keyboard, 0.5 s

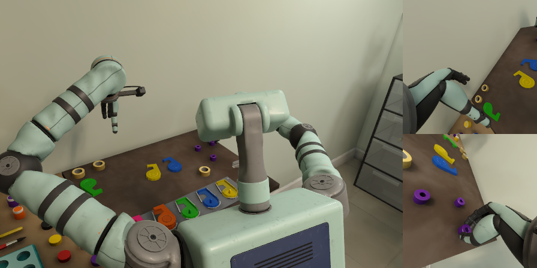R 84 666 1133, 0 100 0, -100 0 9, 17, tips 13 24 104, 17 53 105, 3 53 105. L -234 436 817, 0 100 0, 43 0 -90, 81, tips 13 10 103, 18 -89 104, 3 -90 105. Base. Camera 689, 3 49 87, 100 -6 0

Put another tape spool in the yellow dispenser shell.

R> d1 r36 s13 q2 x14
